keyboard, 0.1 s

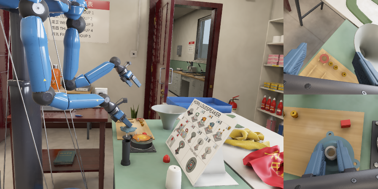R -58 417 1259, 63 70 34, 47 1 -88, 25. L -39 218 1550, 61 70 38, 61 -11 -78, 94. Base. Camera 493, 1 18 98, 100 -5 0

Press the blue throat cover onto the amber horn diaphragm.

R> d7 r14 s13 e2 x14
